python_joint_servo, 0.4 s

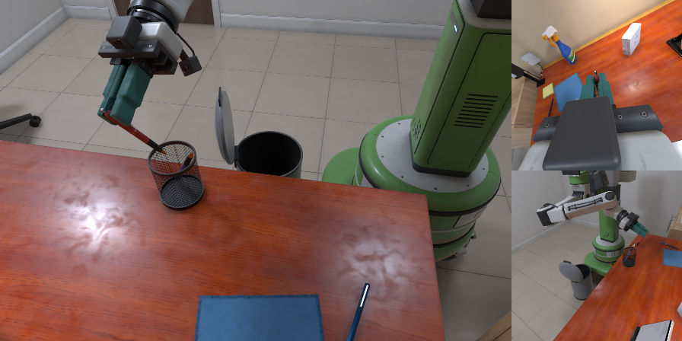R joints -5 89 -78 122 -133 54 -113, 509 533 992, 8 91 -42, 97 -17 -19, 11. Torso joints 265. Camera 245 859 1278, 17 -66 -73, -98 -21 -4
arm.servo_j([-0.091, 1.562, -1.362, 2.124, -2.326, 0.945, -1.978])
arm.gripper.move(0.011)
torso.move(0.265)

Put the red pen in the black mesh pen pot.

arm.servo_j([-0.025, 1.547, -1.409, 2.158, -2.379, 0.767, -2.097])
arm.gripper.move(0.000)
